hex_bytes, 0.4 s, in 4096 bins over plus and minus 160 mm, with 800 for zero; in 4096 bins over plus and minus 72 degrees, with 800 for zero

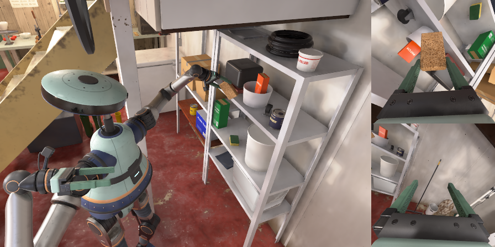R -216 507 440, 98 7 18, 19 -42 -89, 80. L 240 605 1230, 79 52 32, -61 69 40, 61. Camera 1938, 1 59 81, 100 -1 0

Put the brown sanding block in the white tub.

8008008008008008000006545BC84284A7A1B975B3
